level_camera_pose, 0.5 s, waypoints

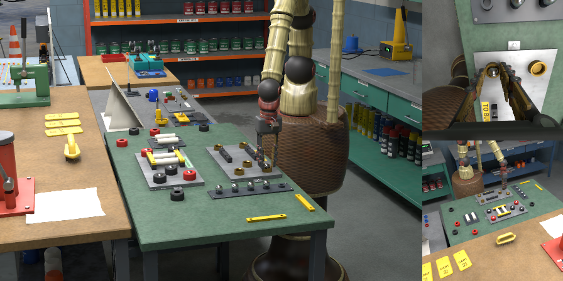R 211 785 2167, 0 100 1, -97 1 -26, 35. Base. Camera 832, 0 31 95, 100 0 0
R553696792500600501403501474035 B500500500

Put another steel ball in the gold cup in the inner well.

R552687786500600500403500474044
